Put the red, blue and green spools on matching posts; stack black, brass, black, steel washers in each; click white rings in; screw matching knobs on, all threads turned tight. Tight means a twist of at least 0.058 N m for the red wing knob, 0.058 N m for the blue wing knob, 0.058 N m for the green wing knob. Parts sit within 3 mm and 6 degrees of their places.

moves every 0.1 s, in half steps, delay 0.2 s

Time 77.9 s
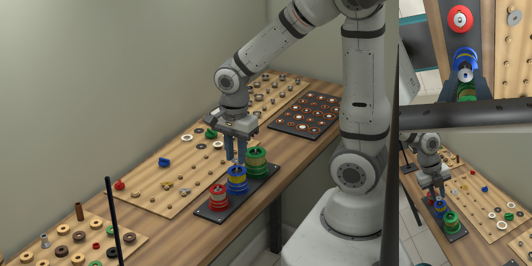C530 R507722600500600500420500559025e572605568

R500508500
R500518500
R500530500
R500534500
R500528498
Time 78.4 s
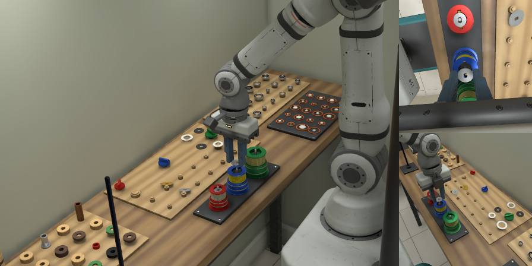C530 R507725600500600500420500560025e570605569

R500516500
R500506500
hold
hold
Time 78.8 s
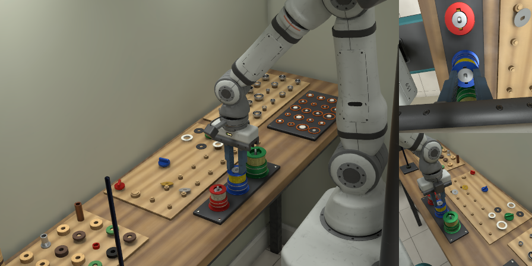C530 R507729600500600500420500560025e567605570

R500500500500500500513
hold
hold
hold
R500494500
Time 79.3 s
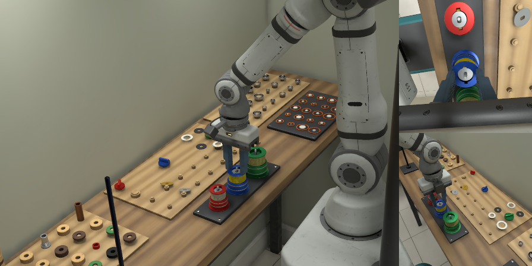C530 R507729600500600500420500560038e567605570

R500484500
R496474511500510502500
R487470534500526500500
R473478562500544500500
